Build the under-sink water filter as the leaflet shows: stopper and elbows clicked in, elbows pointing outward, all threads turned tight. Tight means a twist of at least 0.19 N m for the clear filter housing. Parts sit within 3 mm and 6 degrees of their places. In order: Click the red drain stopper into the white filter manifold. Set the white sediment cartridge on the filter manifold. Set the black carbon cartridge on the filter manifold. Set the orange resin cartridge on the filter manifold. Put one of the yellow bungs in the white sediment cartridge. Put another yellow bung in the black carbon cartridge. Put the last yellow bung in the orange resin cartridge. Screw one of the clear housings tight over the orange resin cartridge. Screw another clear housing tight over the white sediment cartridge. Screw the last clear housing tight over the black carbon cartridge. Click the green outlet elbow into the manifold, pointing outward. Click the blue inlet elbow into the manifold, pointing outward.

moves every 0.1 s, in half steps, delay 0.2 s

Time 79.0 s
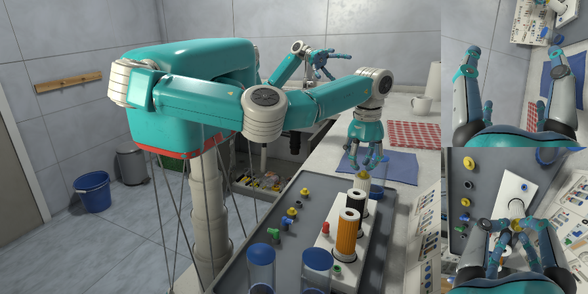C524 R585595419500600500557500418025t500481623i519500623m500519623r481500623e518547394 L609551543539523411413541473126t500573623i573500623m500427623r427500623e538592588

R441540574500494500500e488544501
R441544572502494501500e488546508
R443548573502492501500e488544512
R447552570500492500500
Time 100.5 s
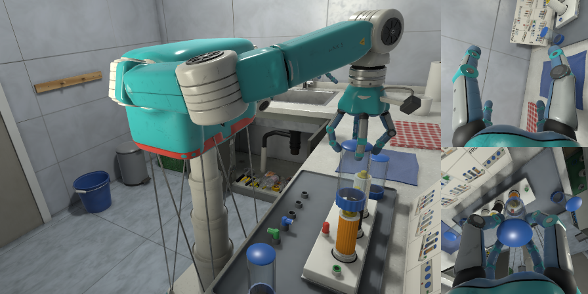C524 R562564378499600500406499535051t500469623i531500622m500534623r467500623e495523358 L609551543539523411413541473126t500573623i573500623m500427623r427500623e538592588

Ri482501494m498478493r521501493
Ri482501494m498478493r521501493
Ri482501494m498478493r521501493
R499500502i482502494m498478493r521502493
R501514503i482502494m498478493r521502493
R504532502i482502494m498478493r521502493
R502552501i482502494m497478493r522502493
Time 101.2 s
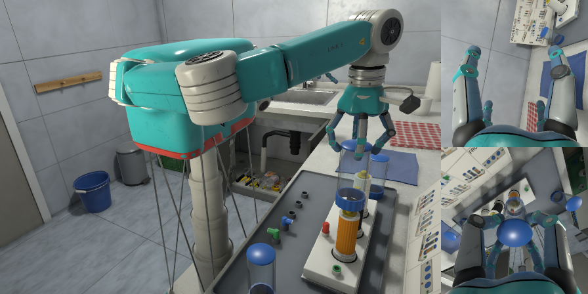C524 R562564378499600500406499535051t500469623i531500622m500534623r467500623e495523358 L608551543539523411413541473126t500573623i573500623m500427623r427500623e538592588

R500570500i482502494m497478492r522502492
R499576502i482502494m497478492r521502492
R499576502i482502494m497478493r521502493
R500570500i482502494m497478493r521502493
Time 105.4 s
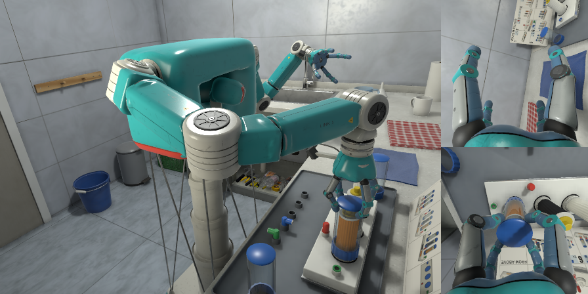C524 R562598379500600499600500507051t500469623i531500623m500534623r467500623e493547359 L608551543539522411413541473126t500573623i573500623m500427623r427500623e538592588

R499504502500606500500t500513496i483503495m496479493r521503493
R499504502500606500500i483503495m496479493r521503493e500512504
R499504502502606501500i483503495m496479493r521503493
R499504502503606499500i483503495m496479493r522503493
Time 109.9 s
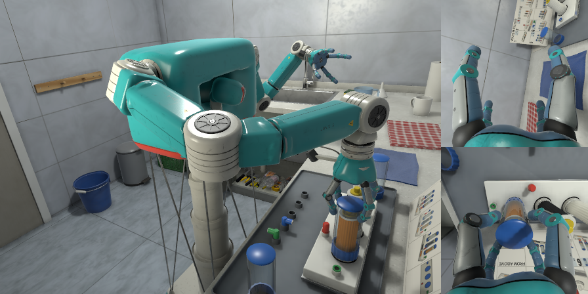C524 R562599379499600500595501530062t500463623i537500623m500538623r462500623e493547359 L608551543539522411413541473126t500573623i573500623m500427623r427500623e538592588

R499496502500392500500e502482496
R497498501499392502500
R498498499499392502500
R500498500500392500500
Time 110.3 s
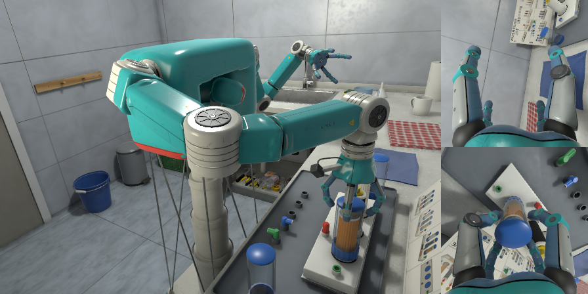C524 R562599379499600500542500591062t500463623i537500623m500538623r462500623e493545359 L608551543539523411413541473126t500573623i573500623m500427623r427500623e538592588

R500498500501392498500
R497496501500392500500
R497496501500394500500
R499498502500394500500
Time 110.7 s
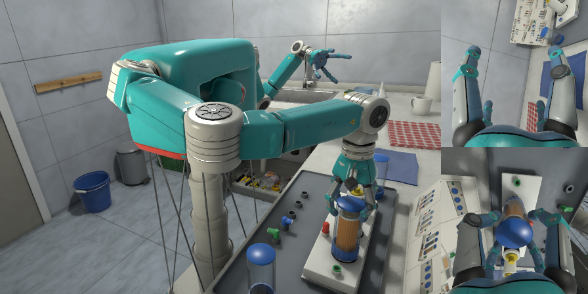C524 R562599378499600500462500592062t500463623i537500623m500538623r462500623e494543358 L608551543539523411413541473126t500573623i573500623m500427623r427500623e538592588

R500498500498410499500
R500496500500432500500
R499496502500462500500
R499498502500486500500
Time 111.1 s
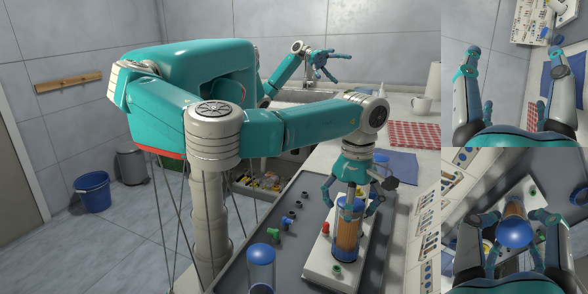C524 R562599379499600499409500540062t500463623i537500623m500538623r462500623e494542358 L608551543539523411413541473126t500573623i573500623m500427623r427500623e538592588

hold
Rt500503500i497500500m500497500r502500500
Rt500505500i495500500m500495500r505500500
Rt500505500i495500500m500495500
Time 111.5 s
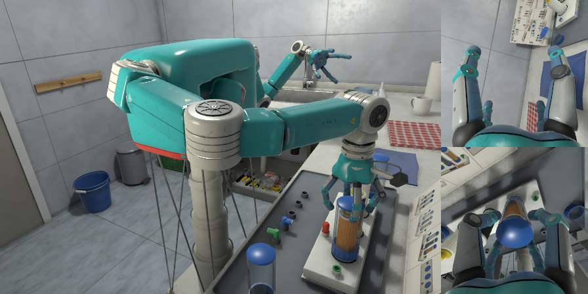C524 R562599379499600500403499524062t500463623i537500623m500538623r462500623e494542358 L608551543539523411413541473126t500573623i573500623m500427623r427500623e538592588

Rt500505500i495500500m500495500r505500500
R497498501t500500499i500500499m500495500r505500500
Rm500499500r505500500
Rt500504499i496500499m500497499r503500499
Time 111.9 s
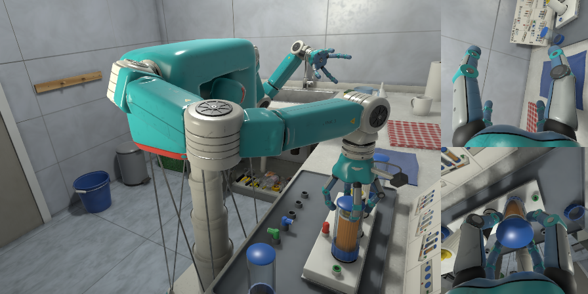C524 R562599378499600500403499524054t500467624i534500624m500534623r467500623e494542358 L609551543539523411413541473126t500573623i573500623m500427623r427500623e538592588

Rt500510498i487500497m500490497r509500497
Rt500516496i479500494m500482494r517500494
Rt500516495i478500493m500479493r520500493
R497496501500502500500
R497496501500520500500e498496499
R497498501500542500500m500481493
R497498501500570500500
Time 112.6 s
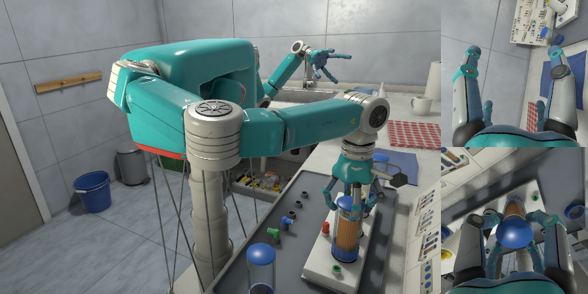C524 R562599379499600500404499526051t500467623i533500623m500531623r469500623e494542358 L609551543539523411413541473126t500573623i573500623m500427623r427500623e538592588

R497498501500594500500
R497498501500606500500
R497498501500610500500e500502500
R497498501500608500500
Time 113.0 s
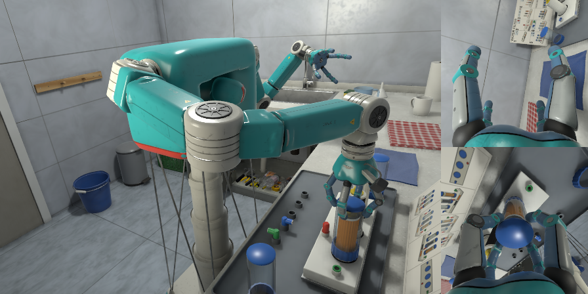C524 R562599379499600500434500575051t500467623i533500623m500531623r469500623e494543358 L609551543539523411413541473126t500573623i573500623m500427623r427500623e538592588

R497498501500608500500
R497498501500608500500
R497498501500608500500
R497498503500610500500
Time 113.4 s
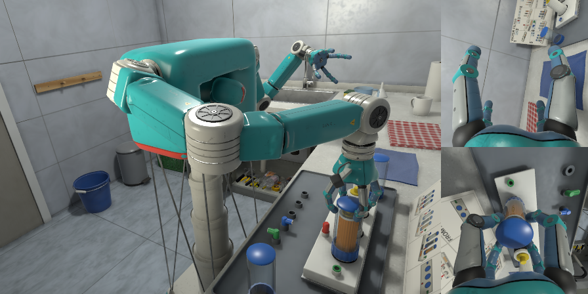C524 R562599378499600499510501599051t500468623i533500623m500531623r469500623e494544359 L609551543539523411413541473126t500573623i573500623m500427623r427500623e538592588

R497498503501610498500e498506499
R497498503501608498500i480499493r519499493
R497498503500608500500i480499493r519499493
R497498503500608500500i480499493r519499493
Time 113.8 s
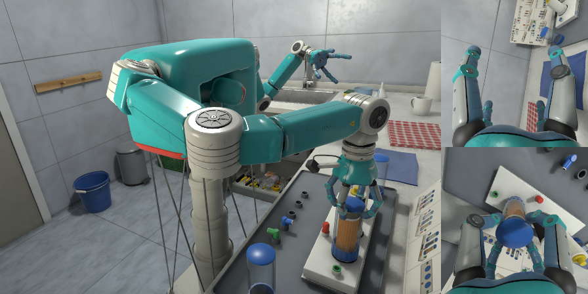C524 R562599378500600499580501560051t500468623i532500623m500531623r469500623e493546359 L609551543539523411413541473126t500573623i573500623m500427623r427500623e538592588

R497498503501610498500i480499494r519499493
R497498503501608498500i480499494m501480493r519499493
R498498504500608500500i480498493m501480493r519498493e500510504
R498498504500608500500i480498493m501480493r519498493
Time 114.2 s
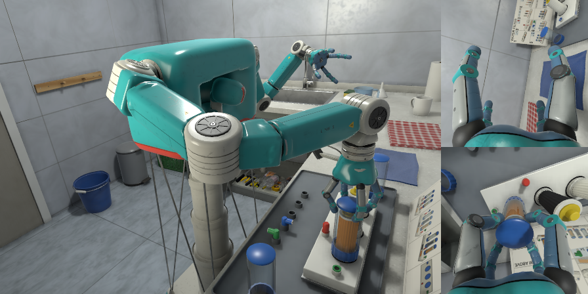C524 R562600378499600499600501492050t500468623i533500623m500532623r469500623e493549360 L609551543539523411413541473126t500573623i573500623m500427623r427500623e538592588

R498498504501608498500i480498493m501480493r519498493
R498498504501608498500i480498493m501480493r519498493
R498498504500608500500i480498493m501480493r519498493e500512504
R498498504500608500500i480498493m501480493r519498493
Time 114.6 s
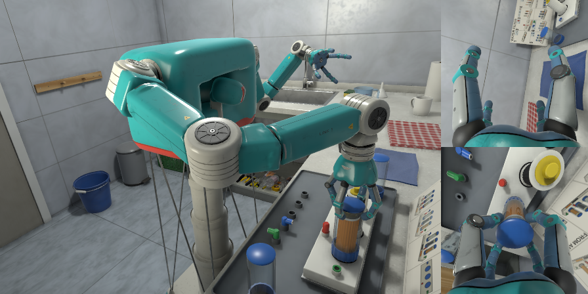C524 R562600378499600499554500416050t500468623i533500623m500532623r469500623e493551360 L608551543539523411413541473126t500573623i573500623m500427623r427500623e538592588

R498498504501610498500i480498493m501480493r519498493
R499498502501610498500i480498493m501480493r519498493
R499498502500606500500i479498493m501480493r519498493
R499498502500588500500i480498493m501480493r519498493e502508505
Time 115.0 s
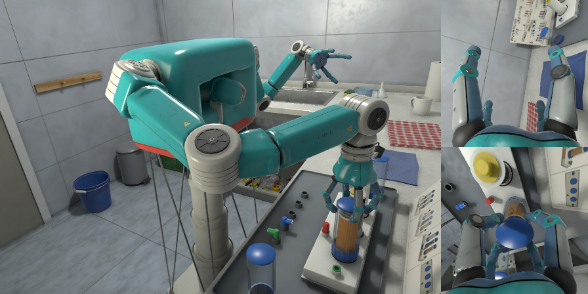C524 R562600378499600500474500404050t500468623i533500623m500532623r469500623e493555361 L608551543539523411413541473126t500573623i573500623m500427623r427500623e538592588

R499496502500566500500i479498493m501480493r519498493
R499496502500538500500i480498493m501480493r519498493
R499496502500514500500i479498493m501480493r519498493
Ri480498493m501480493r519498493
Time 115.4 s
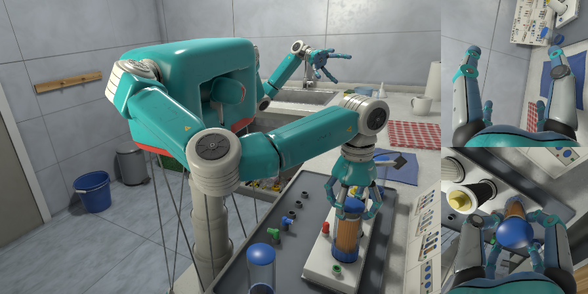C524 R562600378499600500424499435050t500468623i533500623m500532623r469500623e493557363 L609551543539523411413541473126t500573623i573500623m500427623r427500623e538592588

Ri480498493m501480493r519498493
Ri480498493m501480493r519498493
Ri480498493m501480493r519498493
Ri480498493m501480493r519498493
Ri480498493m501480493r519498493
Ri480498493m501480493r519498493
Ri480498493m501480493r519498493
Ri480498493m501480493r519498493
Ri480498494m501480493r519498493
Rt500509498i487498497m501488497r512498497
Rt500502500i498500500m500498500r502500500
Rt500499500i501500500m500501500r499500500
R499496502t500498500i502500500m500502500r498500500
Rt500497500i503500500m500503500r497500500
Rt500497500r497500500
hold
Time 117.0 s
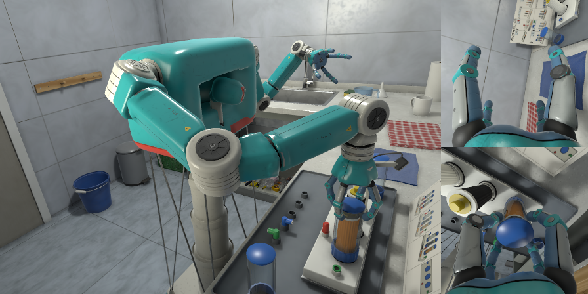C524 R562600379499600500422499437055t500466623i535500623m500534623r467500623e493557363 L608551543539523411413541473126t500573623i573500623m500427623r427500623e538592588

Rm500502500r497500500
hold
Rm500502500
R500498500500496500500
R500498500500480500500t500499500
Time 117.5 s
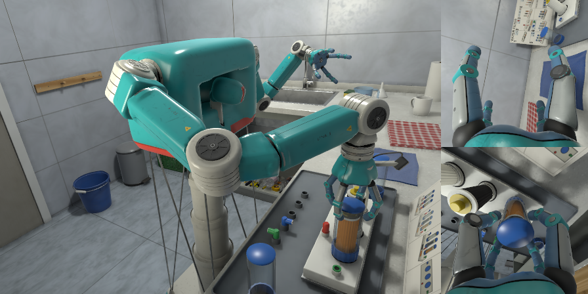C524 R562600379499600500422499437060t500463623i537500623m500537623r463500623e493557363 L608551543539523411413541473126t500573623i573500623m500427623r427500623e538592588

R500496500500458500500
R500496500500428500500
R499498502500406500500
R498498499500400500500
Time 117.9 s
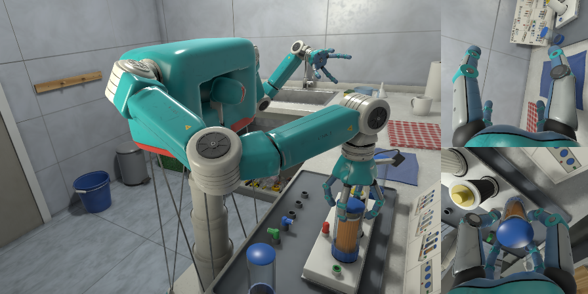C524 R562600379499600500439499420062t500462623i537500623m500538623r463500623e493557363 L608551543539523411413541473126t500573623i573500623m500427623r427500623e538592588

R498496499500398500500
R499498502500398500500
R499498502500398500500e499482493
R498498499500398500500
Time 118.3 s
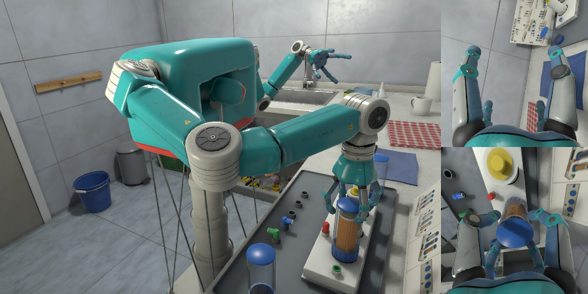C524 R562600379499600500512500401062t500462623i537500623m500538623r463500623e493554362 L608551543539523411413541473126t500573623i573500623m500427623r427500623e538592588

R498496499500398500500
R499498502500398500500
R499498502500398500500
R499496502500398500500
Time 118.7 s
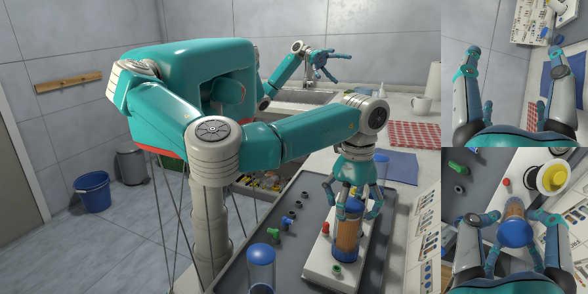C524 R562600378499600500572500430062t500462623i537500623m500538623r463500623e493550360 L608551543539523411413541473126t500573623i573500623m500427623r427500623e538592588

R500496500500398500500
R498498499500398500500
R498498499500398500500e498486495
R499498502500400500500
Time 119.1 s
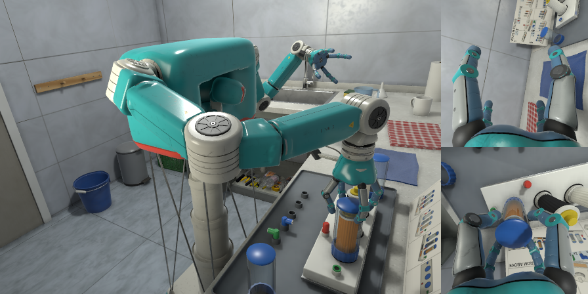C524 R562600379499600500599501511062t500462623i537500623m500538623r463500623e493548360 L608551543539523411413541473126t500573623i573500623m500427623r427500623e538592588

R499496502498398499500
R499498502500398500500
R500498500499396502500
R500498500499398502500
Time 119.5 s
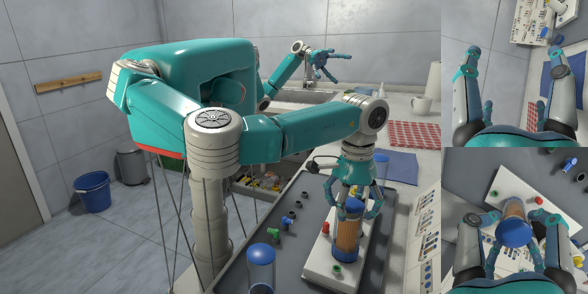C524 R562600379500600500571501571062t500462623i537500623m500538623r463500623e493546359 L609551543539523411413541473126t500573623i573500623m500427623r427500623e538592588

R499496502500398500500
R497496501500398500500
R497498501500398500500e497488497
R500498500500398500500
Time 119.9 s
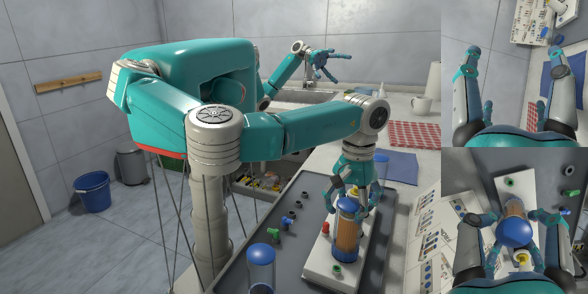C524 R562600379499600500491500600062t500462623i537500623m500538623r463500623e494545359 L609551543539523411413541473126t500573623i573500623m500427623r427500623e538592588

R500498500500398500500
R497496501500396500500
R497496501500404500500
R500498500500424500500
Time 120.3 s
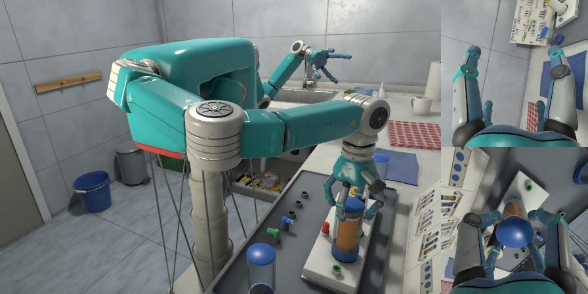C524 R562600379499600500423499564062t500462623i537500623m500538623r463500623e494543359 L609551543539523411413541473126t500573623i573500623m500427623r427500623e538592588

R500498500500448500500
R499498502500476500500
hold
hold
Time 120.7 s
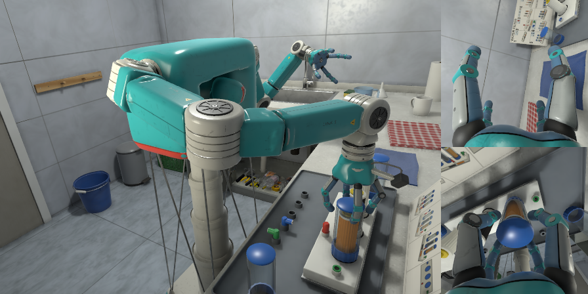C524 R562600379499600500402499519062t500462623i537500623m500538623r463500623e494542359 L609551543539523411413541473126t500573623i573500623m500427623r427500623e538592588

Rt500505500i495500500m500495500r505500500
hold
Rt500505500i495500500m500494500r505500500
Rt500505500i500500499m500494500r505500500
Rt500500499m500499500r505500500
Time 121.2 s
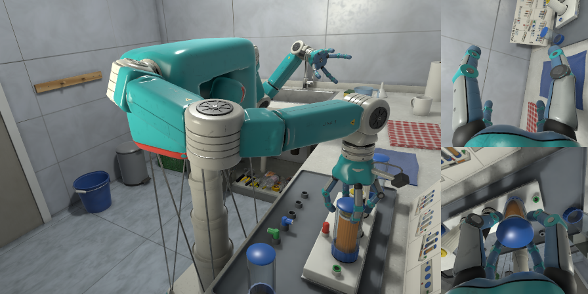C524 R562600379499600500402499518055t500466623i535500624m500534623r466500623e494542359 L608551543539523411413541473126t500573623i573500623m500427623r427500623e538592588

Rt500503499i495500499m500496499r503500499
Rt500508497i486500497m500488496r510500497
Rt500514496i479500494m500480493r517500494
R498496499500508500500t500516495i477500493m500478492r520500493
R500496500500530500500i478500493
R500496500500556500500
R497496501499582497500i479500493e499496497
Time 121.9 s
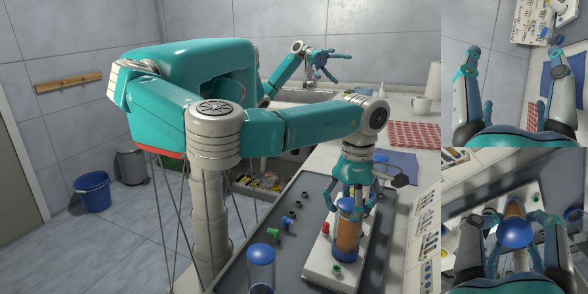C524 R562600379499600500402499521051t500468623i533500623m500532623r469500623e494542359 L609551543539523411413541473126t500573623i573500623m500427623r427500623e538592588

R497496501498600499500
R497496501500606500500
R497496501500606500500
R497496501500606500500
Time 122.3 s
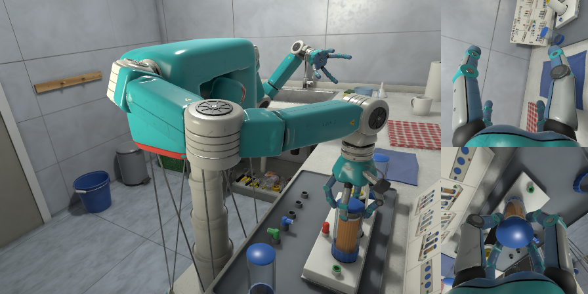C524 R562600379499600499430500571051t500468623i533500623m500532623r469500623e494542358 L609551543539523411413541473126t500573623i573500623m500427623r427500623e538592588

R497496501501608498500
R497496501501608498500
R497496503500606500500
R497496503500608500500e504502502
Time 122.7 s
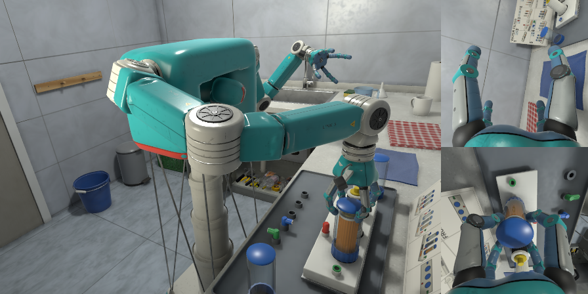C524 R562600378499600499493500600051t500468623i533500623m500532623r469500623e494545359 L609551543539523411413541473126t500573623i573500623m500427623r427500623e538592588

R497496503500606500500
R497496503500606500500
R497496503500608500500
R498496504501606498500
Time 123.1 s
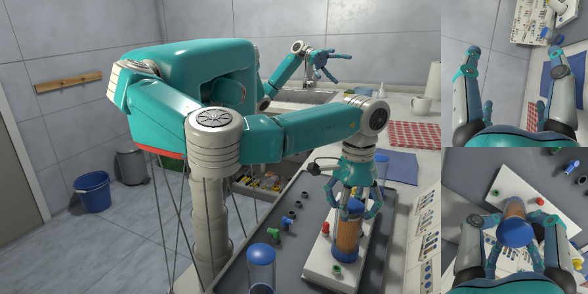C524 R562600378499600499575501566051t500468623i533500623m500532623r469500623e494546359 L609551543539523411413541473126t500573623i573500623m500427623r427500623e538592588

R498496504501606498500
R498496505500606500500
R498496504500606500500e501506503
R498496504501608498500
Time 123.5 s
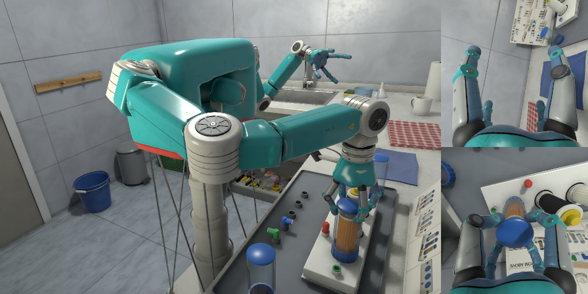C524 R562600378499600499600501490051t500468623i533500623m500532623r469500623e493549360 L608551543539523411413541473126t500573623i573500623m500427623r427500623e538592588

R500496504501606498500
R500496504500608500500
R500496504500608500500
R500496504501606498500
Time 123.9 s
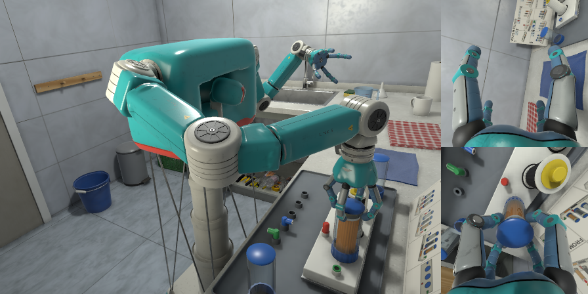C524 R562600378499600500561500421051t500468623i533500623m500532623r469500623e493551360 L608551543539523411413541473126t500573623i573500623m500427623r427500623e538592588

R501496503501600498500e500510504
R501496503500582500500
R501496503500566500500
R501496503500556500500
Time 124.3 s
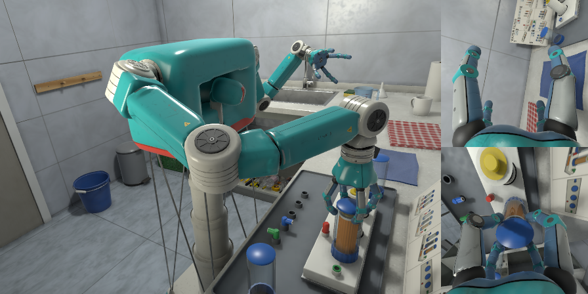C524 R562601378499600500486500401051t500468623i533500623m500532623r469500623e493555361 L608551543539522411413541473126t500573623i573500623m500427623r427500623e538592588

R501496503498546499500
R501496503498536499500
R502496501501526498500
R502496501501514498500
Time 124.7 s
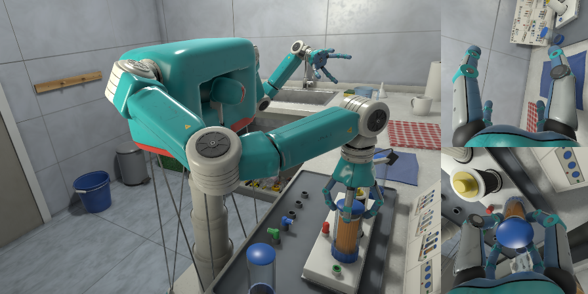C524 R562601378499600499446499416051t500468623i533500623m500532623r469500623e493556363 L608551543539523411413541473126t500573623i573500623m500427623r427500623e538592588

R502496501500506500500
hold
hold
R502496501500502500500t500509498i487500497m500487496r513500496 L500506485503498508500t500493500i493500500m500507500r507500500
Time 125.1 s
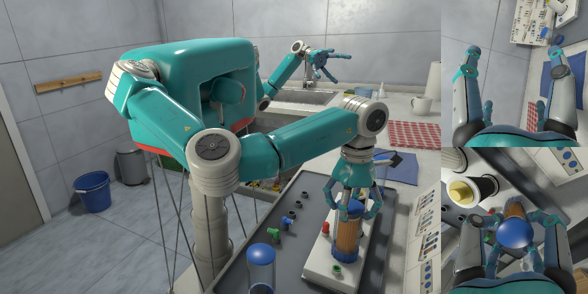C524 R562601378499600500437499422051t500468623i533500623m500532623r469500623e493557363 L608551543539523411413541473126t500573623i573500623m500427623r427500623e538592588

R502496501500500500500t500501500i498500500m500498500r502500500 L502514466505496518500t500488500i488500500m500512500r512500500
Rt500499500i501500500m500501500r499500500 L504522447508492532500t500489500i488500500m500512500r512500500
Rt500498500i502500500m500502500r498500500 L506528428511486544500t500491500i489500500m500511500r511500500
R500496500t500496500i503500500m500503500r497500500 L514534414515480555500t500494500i489500500m500511500r511500500
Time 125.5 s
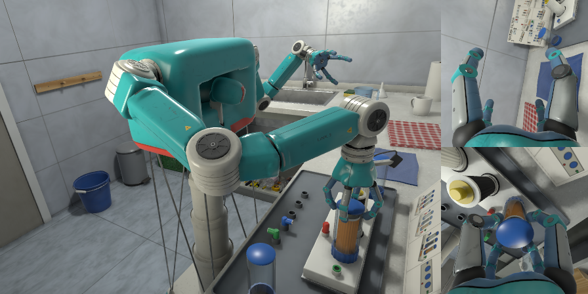C524 R562601378499600500438499421052t500467623i534500623m500533623r468500623e493557363 L609553539538527412411536472119t500566624i566500624m500434624r434500624e539591589

R499494502i504500500m500503500r497500500 L521538409518476558500t500495500i489500500m500511500r511500500
R499482502i502500500 L519540403518472558500t500495500i489500500m500511500r511500500
R496468498499498497500m500502500r497500500 L512540396519468556500t500494500i489500500m500511500r511500500
R488460488494486493500t500499500i501500500 L499540394519464555500t500492500i495500500m500505500r505500500e601456460
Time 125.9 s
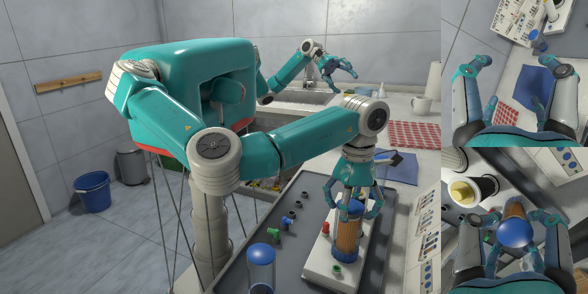C524 R562600379499600500438499422059t500464623i537500623m500536624r465500623e493557363 L612562521534551421408503462096t500556624i553500624m500447624r447500624e548583592

R476460476487474485500 L488540394520460553500t500492500i495500500m500505500r505500500e603466436
R465464465481462478500e441484452 L491540397522458549500t500491500i496500500m500504500r504500500e601472411
R460470458476454476500 L499540399523456546500t500501499i495500499m500505499r505500499e594482389
R458474453469450475500 L503540396525452542500t500488498i478500495m500522495r522500495
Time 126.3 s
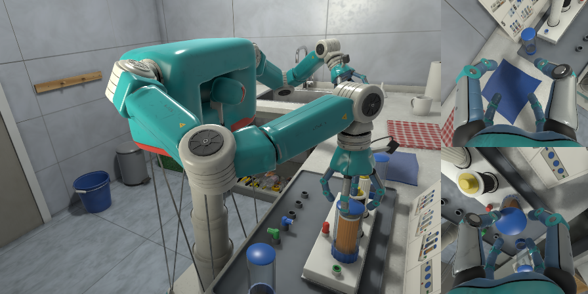C524 R560593376506600495446499416062t500462623i538500623m500537623r463500623e490554359 L613573498526574438427474437079t500548624i544500624m500456624r456500624e571573584

R456478452466450478500 L503542396527450538500t500497499i496500499m500504499r504500499e569482366
R455478454465452480500 L503542396528450535500t500484497i484500496m500516496r516500496e559462373
R455478454462454481500 L504542397530448531500t500502501i510500502m500490502r490500502e548450373
R456478452457456483500 L505542401530448526500t500503501e535446373
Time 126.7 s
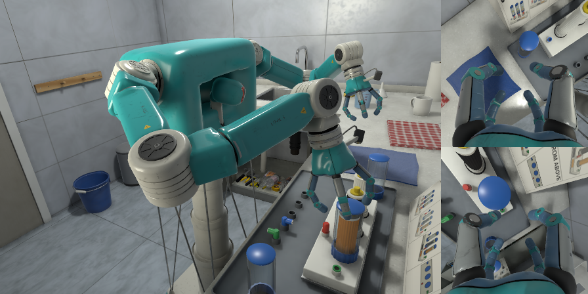C524 R552587365528594480479485403062t500462623i538500623m500538623r462500623e472551348 L614583476516591463464470412056t500539622i530500621m500470621r470500621e589569557

R458480453455458484500 L504540408530450522500e516456371
R457478454454460486500 L501536424526458516500e500470386
R457478454453462488500 L498530445520468509500e494474414
R461482461456468491500 L499522473511482505500e495486452
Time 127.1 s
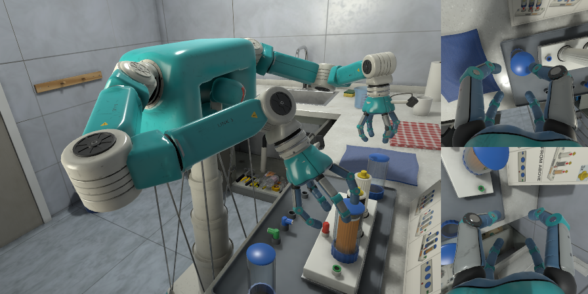C524 R543583354550580466508456410062t500462623i538500623m500538623r462500623e451546342 L616594455504599490507489401065t500540623i538500623m500462623r462500623e597558528

R466484467461476494500 L501514494504492502500e498498486
R478488477471484496500
R485492485480488495500 L499500502
R491494491490494498500
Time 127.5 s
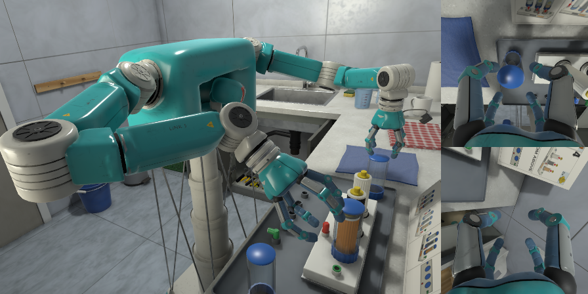C524 R536579345564564457523431431062t500462623i538500623m500538623r462500623e434540342 L616599448500600500523501403067t500541623i540500623m500460623r460500623e597555516

hold
hold
hold
hold
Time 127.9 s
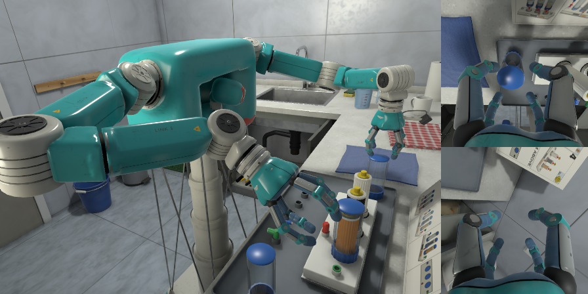C524 R533578342568557455526423442062t500462623i538500623m500538623r462500623e429539342 L616600448500600500523500403067t500541623i540500623m500460623r460500623e597555516

hold
hold
L499496502
L498494504
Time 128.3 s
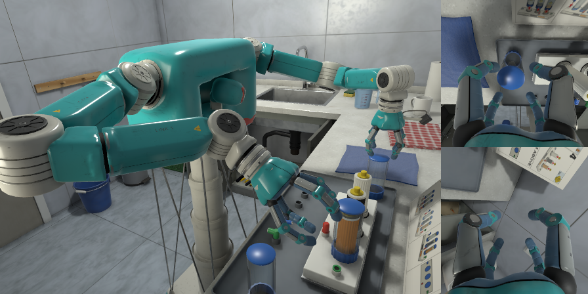C524 R533578342568557455526423442062t500462623i538500623m500538623r462500623e430539342 L616600448500600500523500403067t500541623i540500623m500460623r460500623e597555516

hold
hold
hold
L497510507
